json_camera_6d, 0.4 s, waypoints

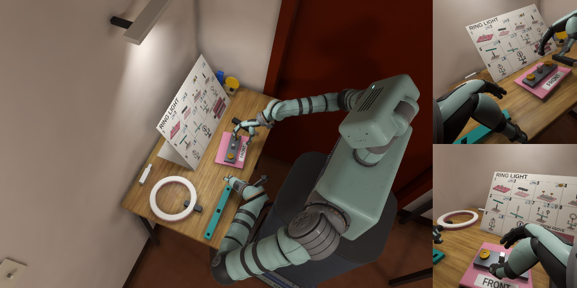R 110 -16 1454, -27 88 39, -91 -36 18, 41, tips 13 12 104, 20 66 105, 5 66 105. L 91 159 1390, 17 11 98, 90 40 -20, 76, tips 13 5 105, 20 -84 106, 6 -83 105. Base. Camera 1364, 1 -49 -87
{"right": {"position": [0.110, -0.016, 1.454], "rotation": [-0.298, 0.306, -0.904, -0.915, -0.361, 0.179], "gripper": 0.041, "thumb": [0.013, 0.012, 0.104], "index": [0.020, 0.066, 0.105], "middle": [0.005, 0.066, 0.105]}, "left": {"position": [0.091, 0.159, 1.390], "rotation": [0.410, -0.912, 0.026, 0.895, 0.397, -0.202], "gripper": 0.076, "thumb": [0.013, 0.005, 0.105], "index": [0.020, -0.084, 0.106], "middle": [0.006, -0.083, 0.105]}, "base": [0.000, 0.000, 0.000]}

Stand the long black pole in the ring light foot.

{"right": {"position": [0.103, -0.025, 1.468], "rotation": [-0.297, 0.292, -0.909, -0.917, -0.353, 0.186], "gripper": 0.041, "thumb": [0.013, 0.012, 0.104], "index": [0.020, 0.065, 0.105], "middle": [0.005, 0.066, 0.105]}, "left": {"position": [0.083, 0.149, 1.401], "rotation": [0.414, -0.910, 0.030, 0.892, 0.399, -0.215], "gripper": 0.075, "thumb": [0.012, 0.005, 0.105], "index": [0.020, -0.083, 0.106], "middle": [0.005, -0.083, 0.106]}, "base": [0.001, -0.001, 0.000]}
